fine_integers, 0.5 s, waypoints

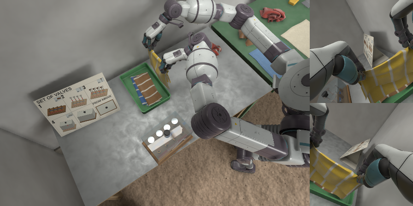R 924 -232 284, 19 21 -96, 65 70 28, 0, tips 21 46 154, 29 65 155, 5 62 154. L 800 -98 286, 33 17 -93, -74 -56 -37, 0, tips 21 -47 154, 27 -65 155, 7 -63 154. Base. Camera 611 542 1268, 17 -39 -91, -96 -27 -6
92374,-23194,28442,10961,28100,4105,0,2136,4598,15383,2939,6475,15526,527,6181,15420,79977,-9837,28572,-25108,12739,-3129,0,2055,-4686,15357,2687,-6472,15514,662,-6322,15368,0,0,0

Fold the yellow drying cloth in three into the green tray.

94896,-20317,27815,11079,28122,3958,0,2472,7866,14029,2879,4319,14564,652,5288,14969,82643,-6916,27931,-25204,12601,-2611,0,2479,-7855,14020,2888,-4286,14556,646,-5606,14988,-4,11,0
